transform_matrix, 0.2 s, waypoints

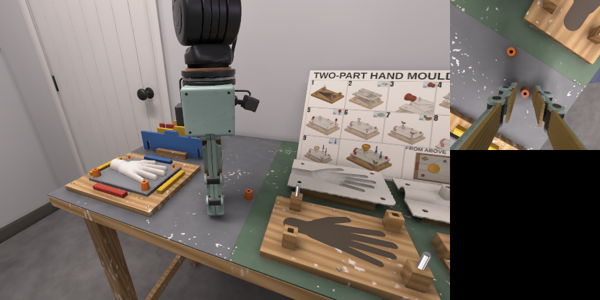R 524 58 30, 0 0 -100, -97 25 0, 34. Camera 164 131 308, 88 -24 -41, -27 -96 -2
matrix: -0.251 -0.968 -0.005 0.524 -0.968 0.251 -0.003 0.058 0.004 0.004 -1.000 0.030; gripper: 0.034

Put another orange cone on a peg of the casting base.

matrix: -0.252 -0.968 -0.002 0.524 -0.968 0.252 -0.003 0.058 0.003 0.002 -1.000 0.028
